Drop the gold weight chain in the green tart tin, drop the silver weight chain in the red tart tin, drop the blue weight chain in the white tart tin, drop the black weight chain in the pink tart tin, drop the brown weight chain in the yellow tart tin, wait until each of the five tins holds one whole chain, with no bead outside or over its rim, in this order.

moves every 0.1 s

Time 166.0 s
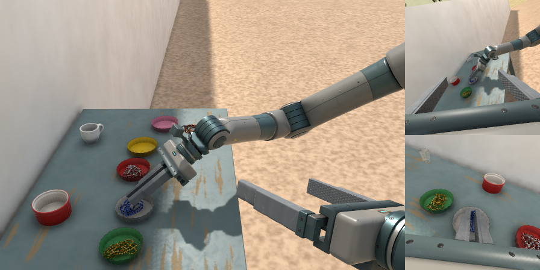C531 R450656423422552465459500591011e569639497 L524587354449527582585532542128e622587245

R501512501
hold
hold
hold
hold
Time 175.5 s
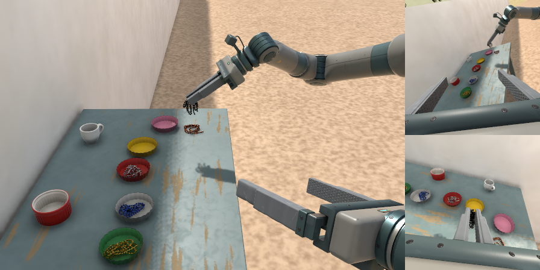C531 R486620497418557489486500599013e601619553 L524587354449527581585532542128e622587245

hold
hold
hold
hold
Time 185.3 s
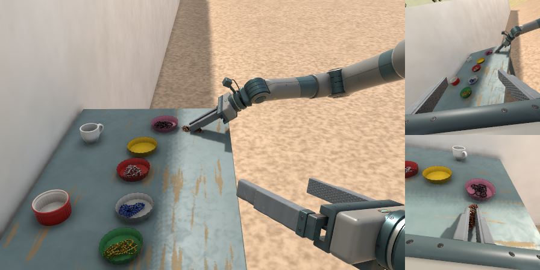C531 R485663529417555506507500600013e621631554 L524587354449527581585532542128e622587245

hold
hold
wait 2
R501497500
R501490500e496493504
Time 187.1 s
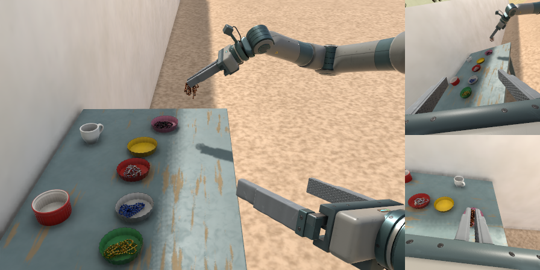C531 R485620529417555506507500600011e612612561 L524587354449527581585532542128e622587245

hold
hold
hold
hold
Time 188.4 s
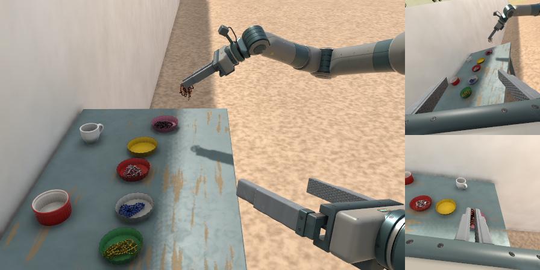C531 R480620525417555504505500600011e606615558 L524587354449527581585533542128e622587245

R456498464500496502500
R450498459500495502500
R447498456500495502500
R448501457500495502500
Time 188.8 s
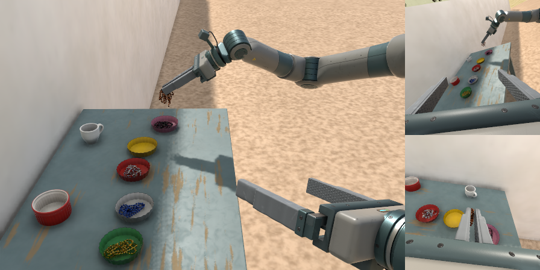C531 R463620512416554500500500600010e590619545 L524587354449527581585532542128e622587245

R451506459500495502500
R459518466500496502500
R467530473500497502500
R479542482500498502500
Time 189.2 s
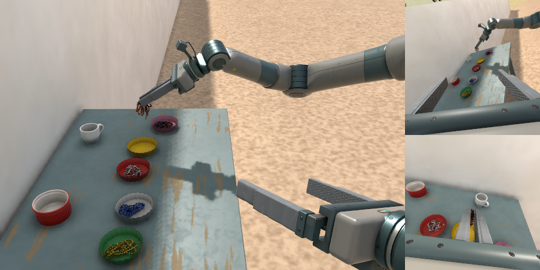C531 R447625499415553495495500600011e578621533 L524587354449527581585532542128e622587245

R488551489
R495556495500499501500
R499557499
R501554501
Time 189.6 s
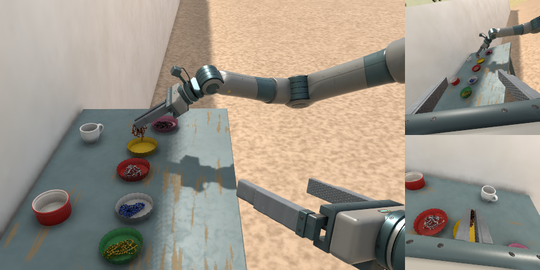C531 R444643496415552494493500600011e579629528 L524587354449527581585532542128e622587245

R502549501
R502538500
R502526501
R501513500
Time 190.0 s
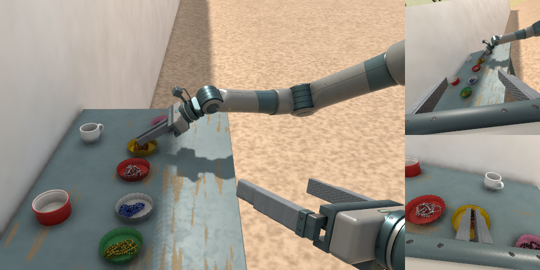C531 R444658496415552494493500600009e582635525 L524587354449527581585532542128e622587245

hold
R501501500
hold
hold
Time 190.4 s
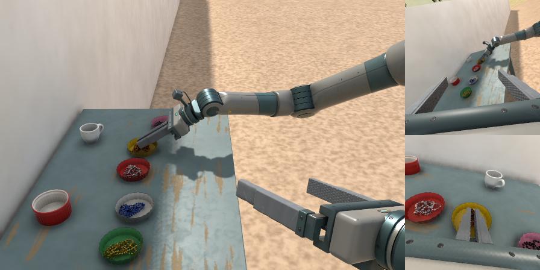C531 R444659496415552494493500600009e583636525 L524587354449527582585532542128e622587245

hold
R501499501500500500533
hold
hold
hold
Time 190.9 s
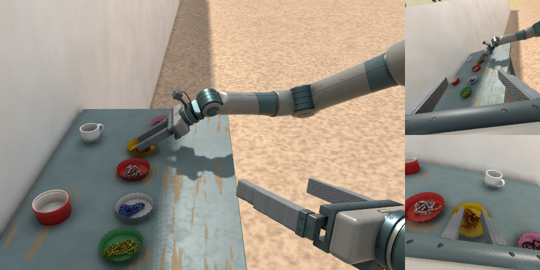C531 R444659497415552494493500600042e583635525 L524587354449527582585532542128e622587245

R502497500
R503492500e499495504
R507483501
R513470502
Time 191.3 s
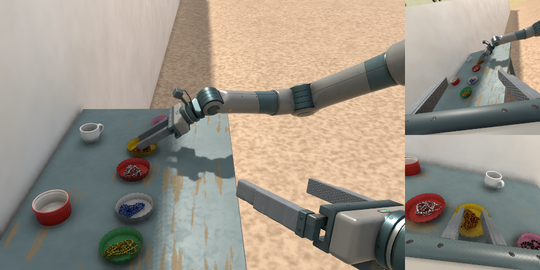C531 R445657497415552494493500600042e583634526 L524587354449527582585532542128e622587245

R521460502500500500529
R530453503
R536453503500500500531
R538456503
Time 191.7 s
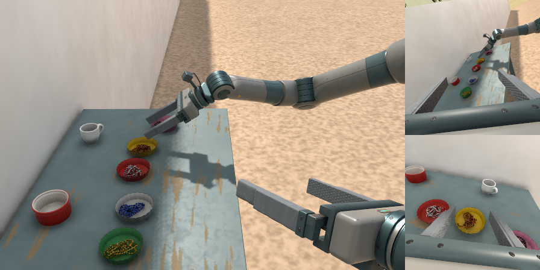C531 R453643497415552495494500600090e586631533 L524587354449527582585532542128e622587245

R535463503
R527472503
R518482502
hold
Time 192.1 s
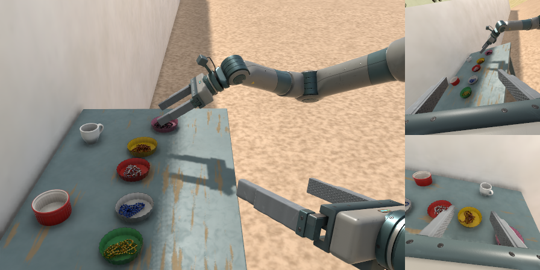C531 R463633498415552495494500600090e591628540 L524587354449527582585532542128e622587245

R504496500
hold
hold
hold
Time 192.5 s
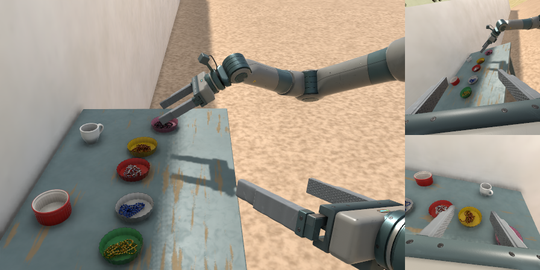C531 R464632498415552494493500600090e591628540 L524587354449527582585532542128e622587245

hold
hold
hold
hold
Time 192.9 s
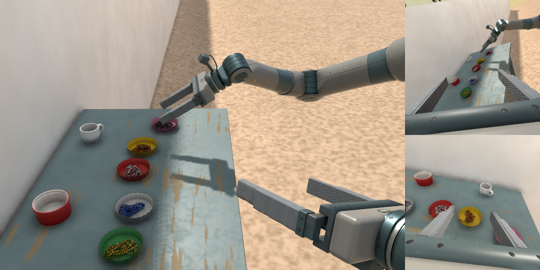C531 R464632498415552494493500600090e591628540 L524587354449527582585532542128e622587245

hold
hold
hold
hold
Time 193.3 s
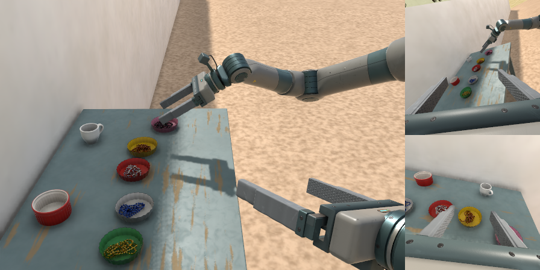C531 R464632498415552494493500600090e591628540 L524587354449527582585532542128e622587245

hold
hold
hold
hold
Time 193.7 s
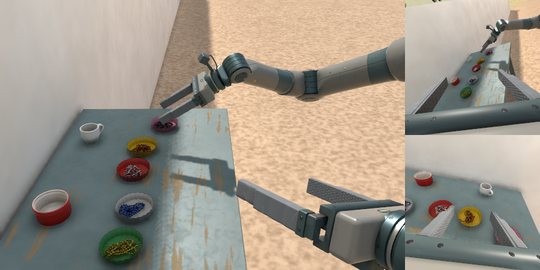C531 R464632498415552494493500600090e591628540 L524587354449527582585532542128e622587245

hold
hold
hold
hold
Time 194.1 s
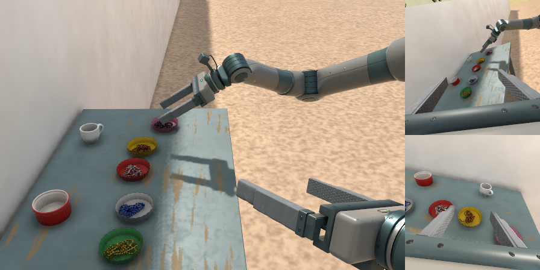C531 R464632498415552494493500600090e591628540 L524587354449527582585532542128e622587245

hold
hold
hold
hold
